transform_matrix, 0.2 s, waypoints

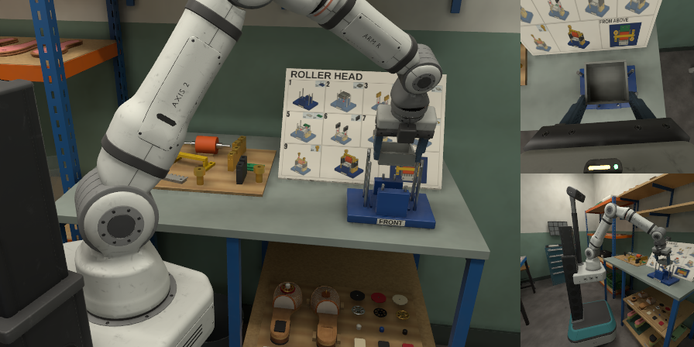R 554 -341 159, 40 13 -91, 30 -95 0, 76. Base. Camera -446 -480 547, 83 38 -41, 42 -91 1
matrix: 0.863 0.305 0.403 0.554 0.278 -0.952 0.125 -0.341 0.422 0.004 -0.907 0.159; gripper: 0.076
base: 0.000 0.000 0.000

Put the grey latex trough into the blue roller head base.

matrix: 0.863 0.304 0.404 0.553 0.277 -0.953 0.126 -0.341 0.423 0.004 -0.906 0.129; gripper: 0.066
